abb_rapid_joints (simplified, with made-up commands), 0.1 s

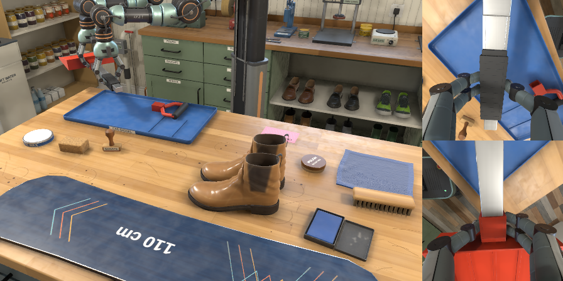R joints 52 -14 41 -11 -93 10, 655 -104 1045, 2 -3 -100, 100 1 2, 31, tips 0 -24 144, 12 24 146, -12 24 146. L joints 51 -12 44 -9 -94 8, 655 124 1044, 2 2 -100, -100 0 -2, 29, tips 0 23 144, 12 -23 146, -12 -23 146. Torso joints 908. Base. Camera 1012 1444 1550, -45 -73 -51, -85 53 0
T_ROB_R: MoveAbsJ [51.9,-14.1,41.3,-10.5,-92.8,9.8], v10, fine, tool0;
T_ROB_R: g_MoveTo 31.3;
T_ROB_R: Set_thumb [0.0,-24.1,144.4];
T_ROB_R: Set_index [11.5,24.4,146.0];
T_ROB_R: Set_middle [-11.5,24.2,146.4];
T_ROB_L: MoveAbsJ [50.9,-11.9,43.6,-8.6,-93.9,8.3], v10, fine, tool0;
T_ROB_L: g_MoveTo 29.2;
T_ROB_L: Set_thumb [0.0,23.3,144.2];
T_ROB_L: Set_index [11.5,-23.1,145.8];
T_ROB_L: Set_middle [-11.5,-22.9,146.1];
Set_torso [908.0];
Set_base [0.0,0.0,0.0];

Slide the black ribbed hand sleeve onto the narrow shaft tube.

T_ROB_R: MoveAbsJ [51.9,-14.3,41.6,-10.4,-92.9,9.8], v40, fine, tool0;
T_ROB_R: g_MoveTo 16.5;
T_ROB_R: Set_thumb [0.0,10.8,126.5];
T_ROB_R: Set_index [11.5,-5.6,133.1];
T_ROB_R: Set_middle [-11.5,-3.0,136.3];
T_ROB_L: MoveAbsJ [50.9,-12.2,43.6,-8.6,-93.8,8.5], v40, fine, tool0;
T_ROB_L: g_MoveTo 14.6;
T_ROB_L: Set_thumb [0.0,-9.8,128.1];
T_ROB_L: Set_index [11.5,5.8,133.8];
T_ROB_L: Set_middle [-11.5,7.0,133.1];
Set_base [0.2,0.0,0.0];
